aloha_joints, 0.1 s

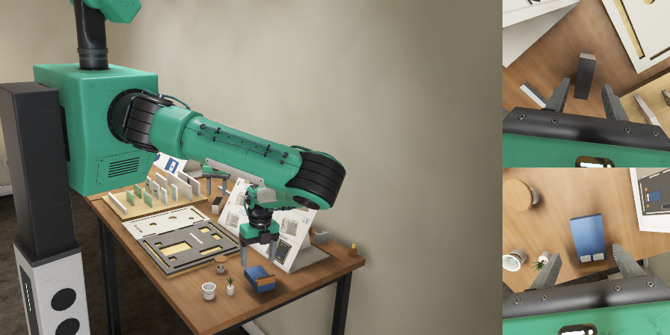R joints 69 69 -111 126 -122 63 -5, 368 -323 78, 0 1 -100, 95 -31 0, 82. L joints 76 32 -105 89 78 -67 99, 592 158 79, 0 0 -100, -62 79 0, 52. Torso joints 765. Base. Camera -410 -1091 757, 65 68 -33, 73 -68 3
[1.326, 0.562, -1.838, 1.554, 1.357, -1.173, 1.727, 0.47, 1.209, 1.204, -1.934, 2.203, -2.137, 1.104, -0.095, 0.75, 0.765, 0.000, 0.000, 0.000]

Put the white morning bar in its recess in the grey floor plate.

[1.310, 0.550, -1.837, 1.525, 1.352, -1.163, 1.715, 0.47, 1.209, 1.203, -1.934, 2.202, -2.136, 1.104, -0.096, 0.75, 0.765, 0.000, 0.000, 0.000]
